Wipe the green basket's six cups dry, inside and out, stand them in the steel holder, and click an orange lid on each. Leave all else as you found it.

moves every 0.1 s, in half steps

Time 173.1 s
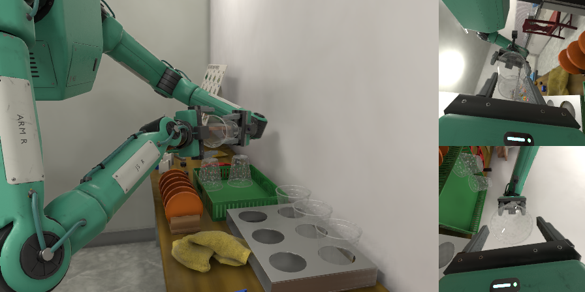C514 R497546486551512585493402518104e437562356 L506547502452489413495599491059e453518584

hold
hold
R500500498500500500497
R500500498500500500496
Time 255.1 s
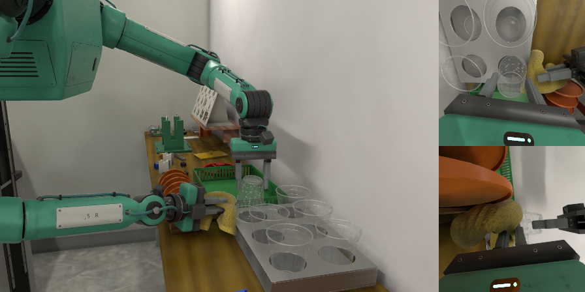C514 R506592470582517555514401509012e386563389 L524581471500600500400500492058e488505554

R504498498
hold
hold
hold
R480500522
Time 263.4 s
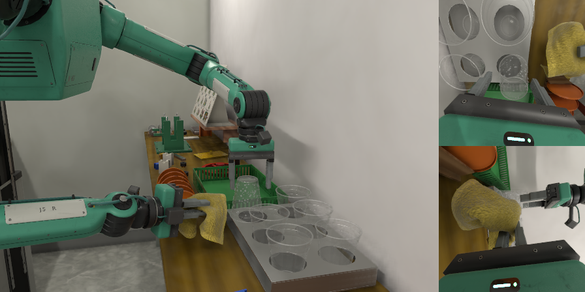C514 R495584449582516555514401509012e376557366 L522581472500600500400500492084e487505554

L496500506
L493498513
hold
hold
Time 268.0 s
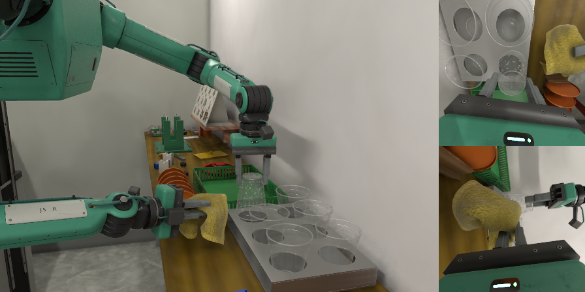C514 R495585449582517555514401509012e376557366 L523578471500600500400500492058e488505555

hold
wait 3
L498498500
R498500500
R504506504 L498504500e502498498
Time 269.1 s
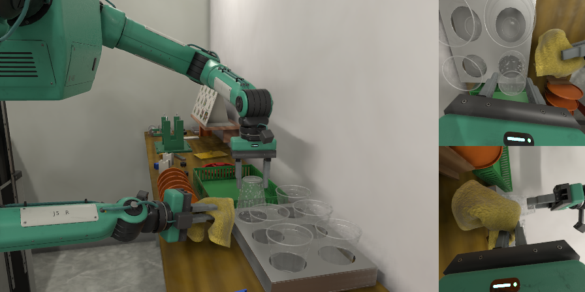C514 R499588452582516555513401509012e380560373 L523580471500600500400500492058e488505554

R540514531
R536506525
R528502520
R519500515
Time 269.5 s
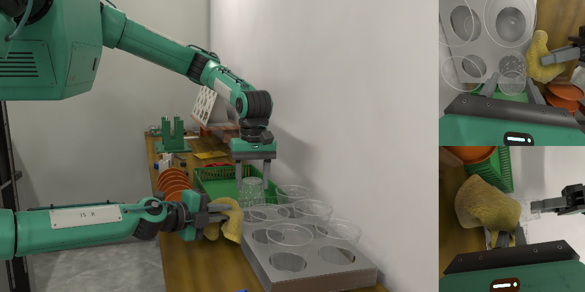C514 R509591459582517555514401509012e390564376 L524581471500600500400500492058e488505554

R511500509
R504498504
hold
hold
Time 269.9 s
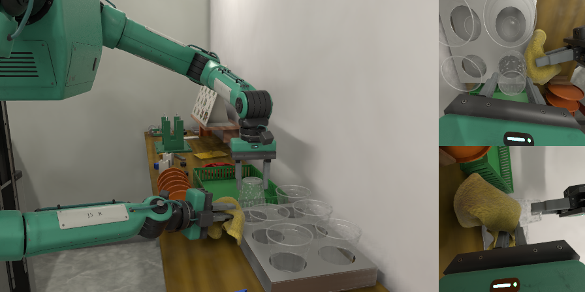C514 R511592460582517555514401510012e393565376 L523581471500600500400500492058e488505554

hold
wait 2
R504500504
R511498507
R508498505
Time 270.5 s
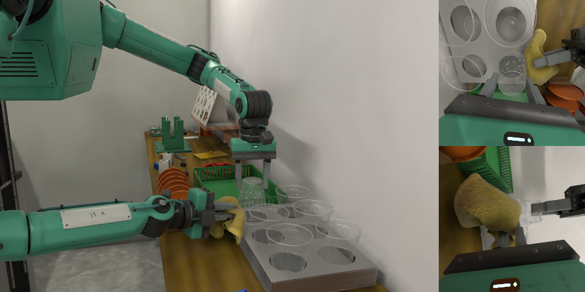C514 R512591461582517555514401509012e394565376 L524581471500600500400500492058e488505554

hold
hold
hold
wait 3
R507498491 L496502498
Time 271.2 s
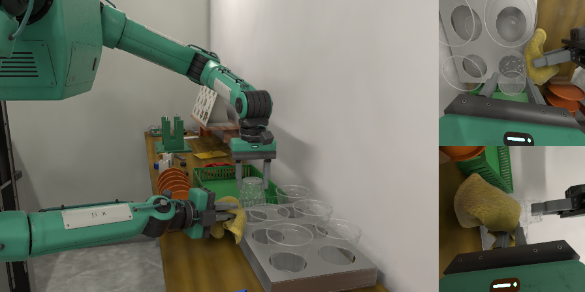C514 R512592461582517555514401510012e395565376 L524581471500600500400500492058e488505554

R513500483 L496506498
R502510494
R487518513
R482504525
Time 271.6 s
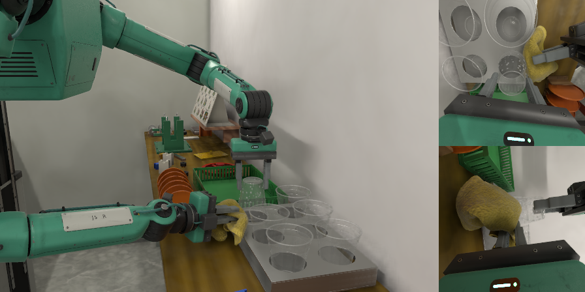C514 R513593460582517555514401509012e393565378 L524581471500600500400500492058e488505554

R488484525
R500474506
R513474485
R516494475
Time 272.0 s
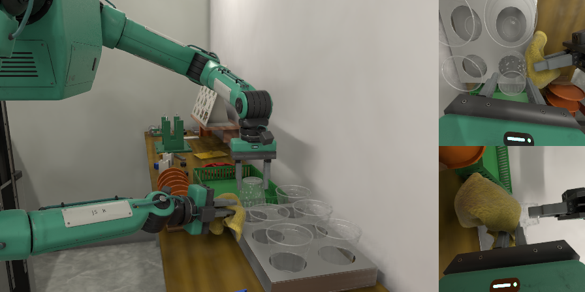C514 R512590463582517555514401510012e396565374 L524581471500600500400500492058e488505554

R512516477
R500526494
R485524513
R482504525
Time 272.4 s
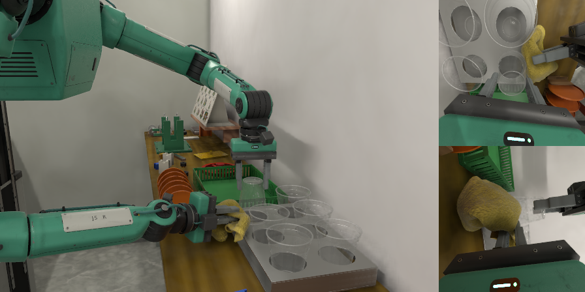C514 R512594460582517555514401509012e393565378 L524581471500600500400500492058e488505554

R488482527
R501474508
R509476487 L496504498500508502500
R499496480 L496504498500548502500
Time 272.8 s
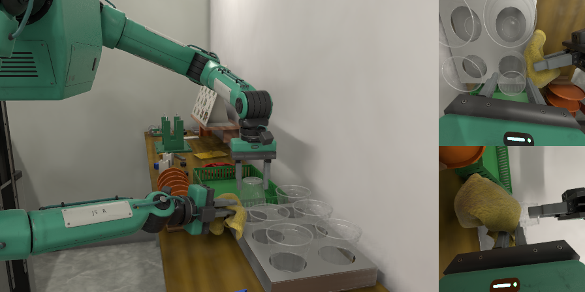C514 R512590463582517555514401510012e396565374 L524581471500600500400500493058e488505554

R483514481 L496504498500588500500e510480497
R483514489 L496504500500606500500
L496502500500610500500
L498500500500608500500e512474495
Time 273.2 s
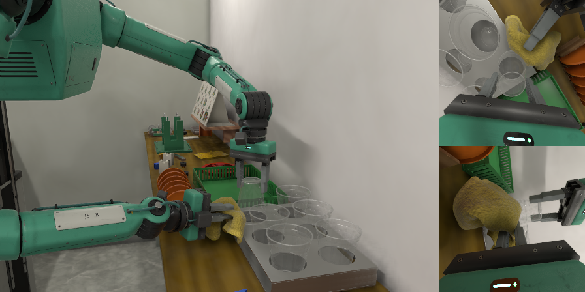C514 R510592460582517555514401509012e391564376 L523582471500600500423500563059e490501553

L500500500500608500500
L500500498500610500500
L496500498500610500500e511478491
L498498500500608498500
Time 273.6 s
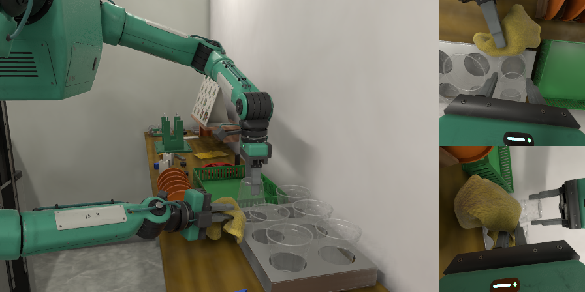C514 R510592460582517555514401509012e391564376 L523582471499600500495500600059e492495552

R500498498 L498498500500608498500
R516498497 L498498500500608500500e511478489
R528500496 L498498500502600500500
R512512503 L500500500502562500500
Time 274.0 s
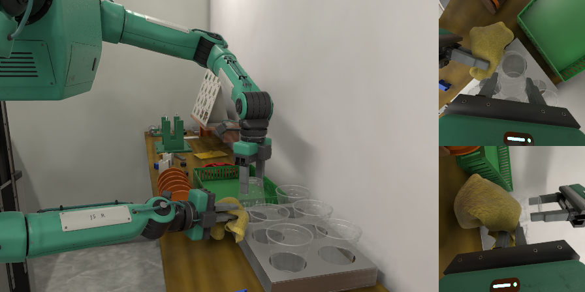C514 R513592459582517555514401509012e395565375 L524582471500600500569500573059e494491551

R489518515 L498500500500522500500
R482502525 L494500500
R488482527
R501474508
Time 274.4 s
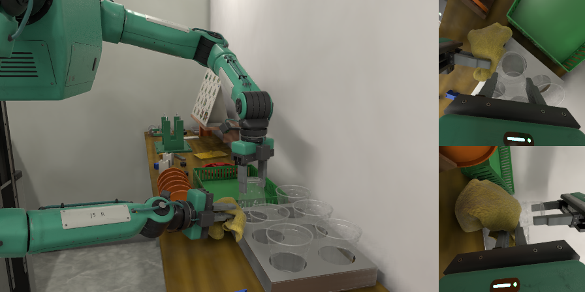C514 R511593463582517555514401509012e393565379 L524582471500600500576500565059e494490551

R511476487e537504453
R516494477e528502468
R514514477e506500498
R500524494e482500529
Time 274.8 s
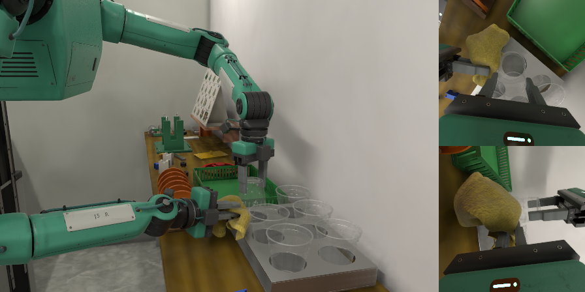C514 R514591459581517556514401509012e397565374 L524582471500600500576500566059e494490551

R483524513e471498546
R480504526e482500531
R488482527e506502502
R501474508e530504470
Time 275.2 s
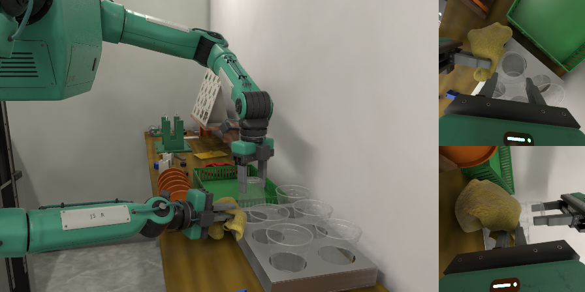C514 R511593463582517555514401509012e393565379 L524581471500600500576500565059e494490551

R509476487e535502453 L496502498500506502500
R499496480e506498475 L496502498500546502500
R485512481e473494508 L496502500500588500500
R483512489e473496516 L496500502500604500500
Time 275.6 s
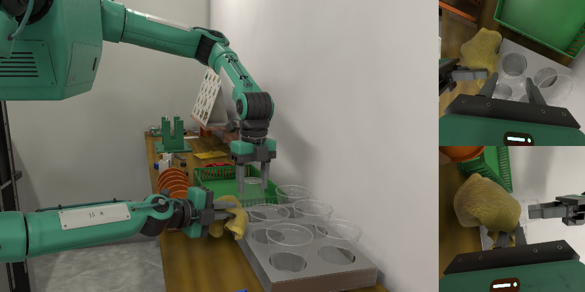C514 R511591460581517555514401509012e393565375 L523582471499600499593501536059e495489551

Re492500507 L498498502502608498500
L500500500502610498500
R502500498 L500498498500608500500
R513500491 L498498500500608500500e506484494
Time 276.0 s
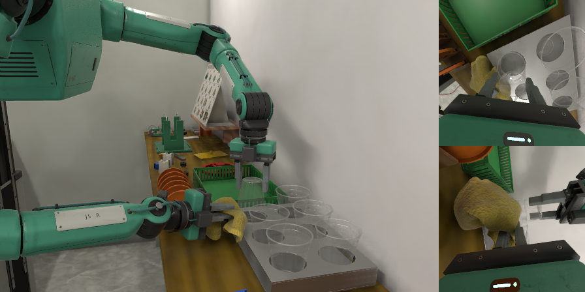C514 R510592460582517555514401509012e391564376 L523582471499600500589501455059e496486549

R521500488 L498498500500602500500
R506510500 L498498498500562500500
R485518515 L498498498500522500500
R480502528
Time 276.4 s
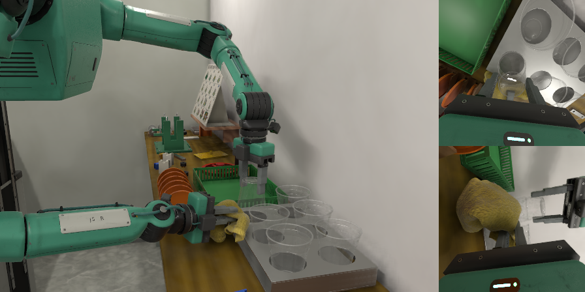C514 R511594460582517555514401509012e392565378 L523582471499600501558501418059e497483548

R488482529
R503474508e532504468
R515476483e542504447
R518494473e529502464
